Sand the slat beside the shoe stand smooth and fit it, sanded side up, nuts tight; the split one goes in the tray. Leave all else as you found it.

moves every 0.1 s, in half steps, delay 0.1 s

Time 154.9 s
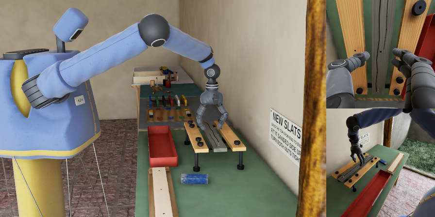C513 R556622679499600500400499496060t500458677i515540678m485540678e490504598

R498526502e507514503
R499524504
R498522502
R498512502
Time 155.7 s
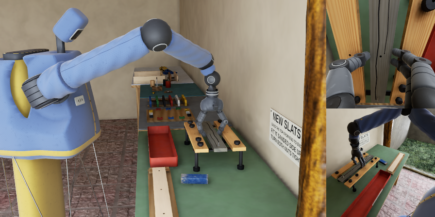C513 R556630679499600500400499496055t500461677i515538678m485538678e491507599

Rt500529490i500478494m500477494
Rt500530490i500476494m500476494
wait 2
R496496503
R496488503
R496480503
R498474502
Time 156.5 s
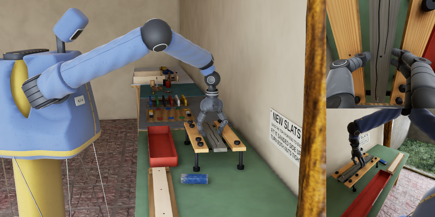C513 R556630679499600500400499496052t500463676i515537677m485537678e491507598

R498472502
R498472502
R498472502
R498474502
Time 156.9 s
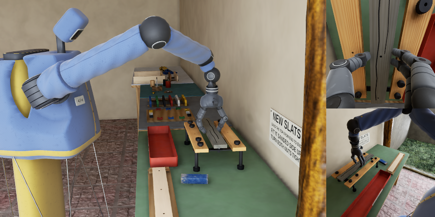C513 R556625679499600500400499496052t500463676i515537678m485537678e490505598

R498480502
R498488502
hold
hold
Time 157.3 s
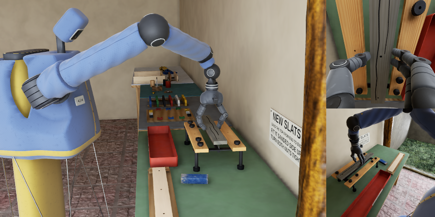C513 R556621679499600500400499496052t500463676i515537678m485537678e489503598

hold
R496482503
R489466508500500498500
R462468519
R432482534500498500500
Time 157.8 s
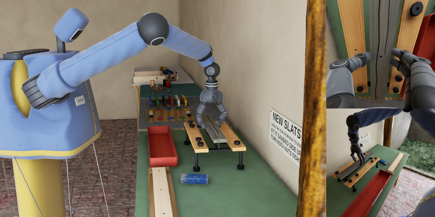C513 R555618679500600500400500496052t500463676i515537678m485537678e488501598

R413492543e493490497
R406496546
R402498548498498500500
R404498548
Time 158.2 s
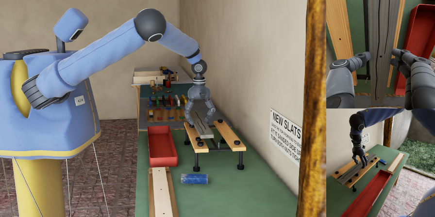C513 R539616687500600500400500495052t500463676i515537678m485537678e486498596

R404500548e501498510
R405506546e504500512
R407522545500498502500e510510515
R413536543e519524520
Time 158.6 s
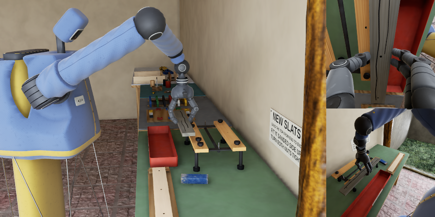C513 R520617696501600499400501494052t500463676i515537678m485537678e486497599

R419552540e526534525
R423560539e528538528
R426558537e527538531
R434552532e522534529
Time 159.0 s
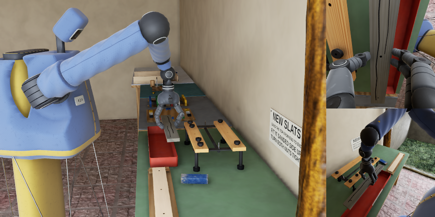C513 R503627705501600499400501493052t500463676i515537678m485537678e490502605

R451538525
R466524517500498502500
R483510510
R493502505
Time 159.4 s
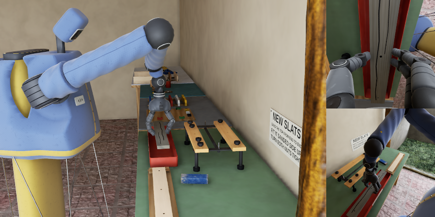C513 R492636710500600499400500493052t500463676i515537678m485537678e494507611

hold
hold
R509500495
R520504487502500498500
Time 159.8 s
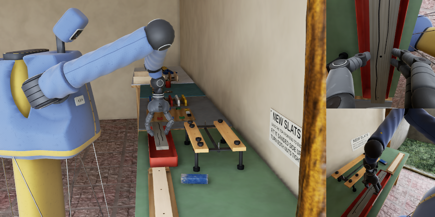C513 R491637710500600500400500492052t500463676i515537678m485537678e494508611

R516516488506502499500
R507526493508502501500
R500534498508500501500
R500534502508500499500
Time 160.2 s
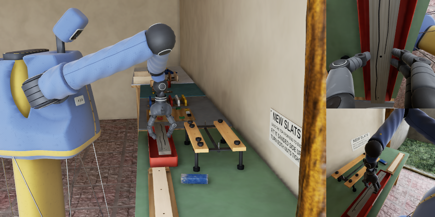C513 R495642707500600504400500493052t500463676i515537678m485537678e495512606

R498532502508500499500
R498526502508500501500
R498514502
R498504500t500522493i500482496m500482496
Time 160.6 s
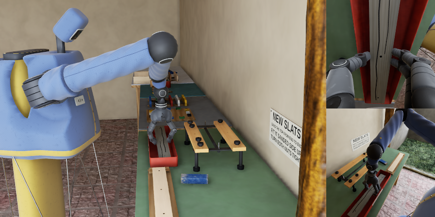C513 R494648708499600509400500493052t500463676i515537678m485537678e497519601

Rt500508498i500494499m500494499
R498496502t500499500i500501500m500501500
Rt500498500i500502500m500502500
Rt500497500i500503500m500503500
hold
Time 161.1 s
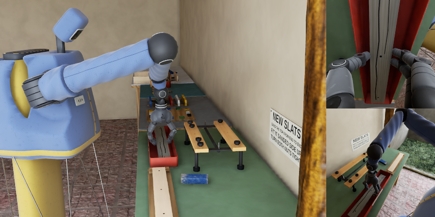C513 R494648708499600510400500493056t500461676i515539678m485539678e497520600

Rt500497500
R500496502
R498478502m500501500e493484497
R498454500t500496500i500502500m500502500e485464496
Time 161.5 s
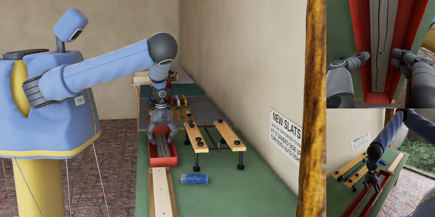C513 R494648708499600510400500493060t500459676i515540678m485541678e497520600

R497446482490500499500i500503500m500503500e482450503
R498454458482500499500e479444511
R498472428484500498500
R498488401
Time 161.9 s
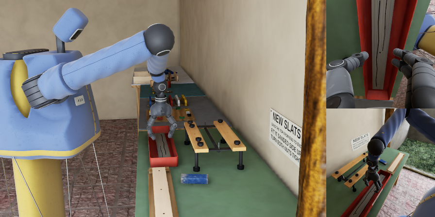C513 R494639703500600504400500493065t500455676i515543678m485543678e493510601

R497498383
R499500379e456500387
R499498383
R498496387
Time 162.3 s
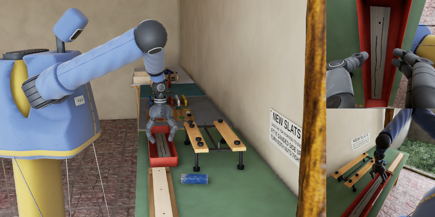C513 R494638680501600501400501493066t500455676i515543678m485543678e486508581

R496498385e440504393
R498498383
R500498383
R500498385498502500500e428512403
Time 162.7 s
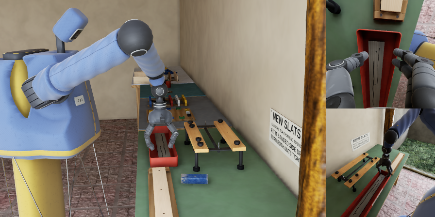C513 R494638656500600501400501493066t500455676i515543678m485543678e473508558

R498498387e424510408
R498498385e419512411
R498500385e415518411
R499500383e413522417
